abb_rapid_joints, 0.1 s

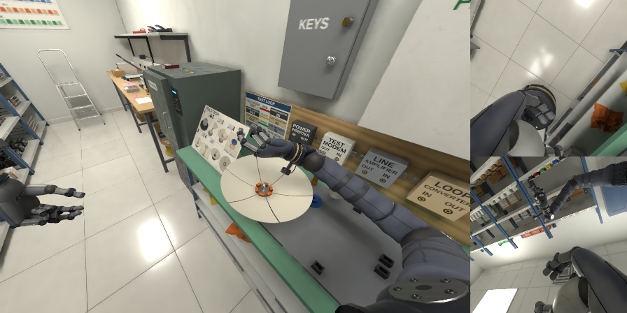R joints 21 58 -17 113 -15 34 -15, 538 -193 1237, 81 40 43, -44 90 0, 41, tips 14 19 124, 23 75 126, 6 75 125, -10 41 65, -21 39 60. L joints 69 65 -51 93 -76 100 -56, 507 305 1113, 4 -87 -50, 9 -49 86, 41, tips 15 -19 125, 23 -75 126, 7 -75 125, -10 -40 66, -21 -39 60. Torso joints 744. Base. Camera 133 -26 1469, 76 -24 -61, -30 -95 0
T_ROB_R: MoveAbsJ [21.4,57.9,-17.4,113.2,-14.8,34.0,-15.0], vmax, fine, tool0;
T_ROB_R: g_MoveTo 41.4;
T_ROB_R: Set_thumb [14.5,18.8,124.0];
T_ROB_R: Set_index [23.3,75.0,125.5];
T_ROB_R: Set_middle [6.4,75.3,125.2];
T_ROB_R: Set_ring [-9.7,40.8,65.5];
T_ROB_R: Set_little [-21.4,38.9,59.5];
T_ROB_L: MoveAbsJ [68.6,65.3,-51.0,93.0,-76.1,100.4,-55.6], vmax, fine, tool0;
T_ROB_L: g_MoveTo 41.4;
T_ROB_L: Set_thumb [15.0,-18.5,124.6];
T_ROB_L: Set_index [23.4,-74.6,125.7];
T_ROB_L: Set_middle [6.5,-75.2,125.4];
T_ROB_L: Set_ring [-9.8,-40.5,66.2];
T_ROB_L: Set_little [-21.4,-38.9,59.8];
Set_torso [743.6];
Set_base [0.0,0.0,0.0];

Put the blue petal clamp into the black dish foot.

T_ROB_R: MoveAbsJ [10.2,61.0,-5.6,114.5,-2.4,22.8,-6.8], vmax, fine, tool0;
T_ROB_R: Set_thumb [14.6,18.6,124.0];
T_ROB_R: Set_index [23.3,75.4,124.7];
T_ROB_R: Set_ring [-9.7,40.8,65.0];
T_ROB_R: Set_little [-21.2,38.9,58.9];
T_ROB_L: MoveAbsJ [68.6,65.3,-51.0,93.1,-76.2,100.4,-55.5], vmax, fine, tool0;
T_ROB_L: g_MoveTo 41.3;
T_ROB_L: Set_thumb [15.1,-18.4,124.7];
T_ROB_L: Set_middle [6.5,-75.3,125.4];
T_ROB_L: Set_ring [-9.9,-40.6,66.0];
T_ROB_L: Set_little [-20.7,-38.9,59.2];
